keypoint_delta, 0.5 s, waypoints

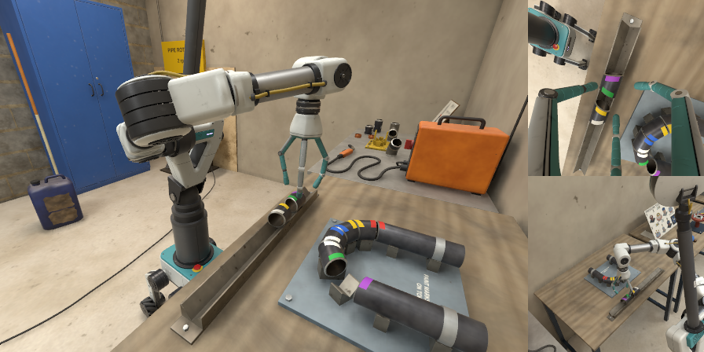R 109 289 606, -1 100 0, 75 0 -66, 80, tips 0 -47 199, 40 23 199, -40 24 200. Camera 392, 1 39 92, 100 -2 0

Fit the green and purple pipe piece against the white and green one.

R499511509485499488515499513t500499501i500500500m500500500
